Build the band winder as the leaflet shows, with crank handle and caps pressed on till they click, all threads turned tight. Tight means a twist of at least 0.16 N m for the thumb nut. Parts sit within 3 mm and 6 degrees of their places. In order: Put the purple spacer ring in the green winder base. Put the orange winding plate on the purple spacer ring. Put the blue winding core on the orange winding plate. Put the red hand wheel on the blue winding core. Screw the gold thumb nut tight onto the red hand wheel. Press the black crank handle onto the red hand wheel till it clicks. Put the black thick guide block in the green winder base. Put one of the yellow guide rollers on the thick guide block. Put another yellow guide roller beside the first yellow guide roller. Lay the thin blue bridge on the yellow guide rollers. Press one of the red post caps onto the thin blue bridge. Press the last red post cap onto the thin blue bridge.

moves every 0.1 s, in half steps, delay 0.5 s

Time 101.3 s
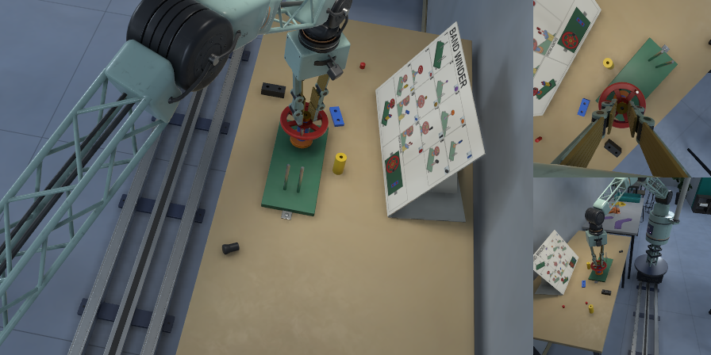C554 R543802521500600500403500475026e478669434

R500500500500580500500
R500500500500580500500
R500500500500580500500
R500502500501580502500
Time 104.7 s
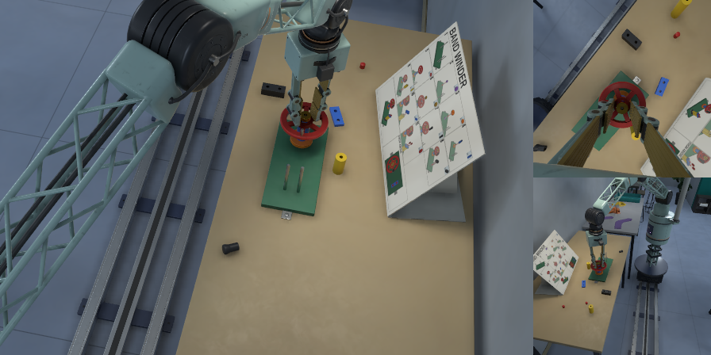C554 R543802521500600500593500537042e478669434

R461492428498462501500
R459498429498462501500
R458504427496462502500
R459510429496462502500
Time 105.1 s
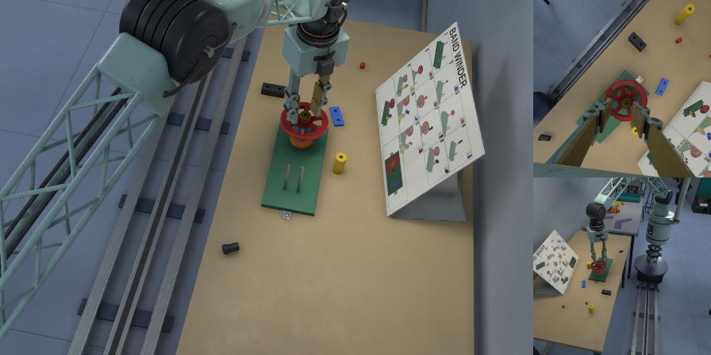C554 R541795517500600500589500545049e476661430

R461518430497462504500
R462520432497462504500
R462522432496462502500
R461522432496464502500
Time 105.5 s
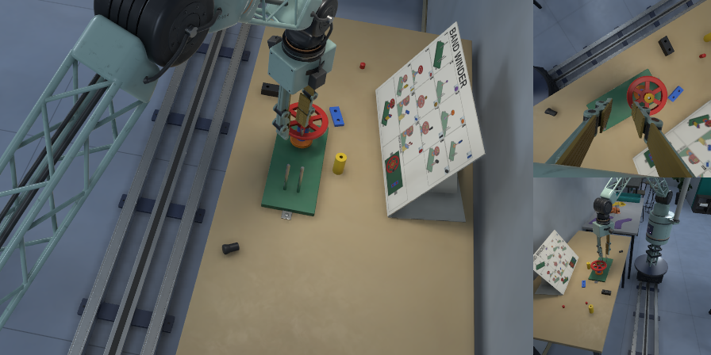C554 R531793500501600502571498571049e470642420

R461524432496464502500
R461526432496462502500
R461524432496462502500
R462522432496464502500
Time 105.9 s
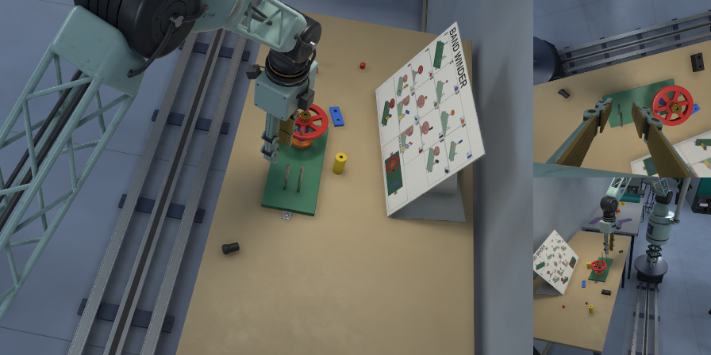C554 R523797485501600502548498588049e467633413

R462524432496462502500
R461524432496462502500
R461524432496464502500
R461524432496464502500
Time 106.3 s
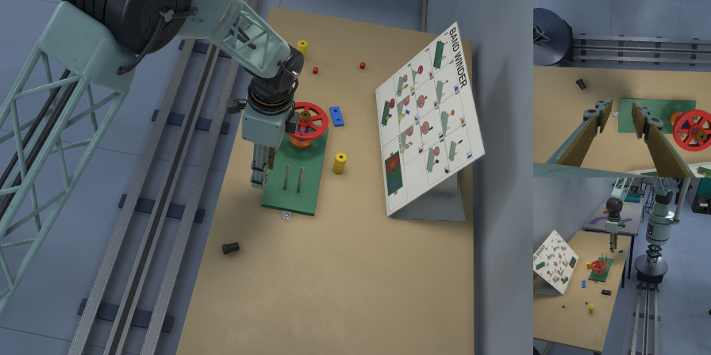C554 R516801472501600501525499597049e465629410

R461522434498464501500
R466522439498466501500
R473518453496474502500
R482512468496484502500
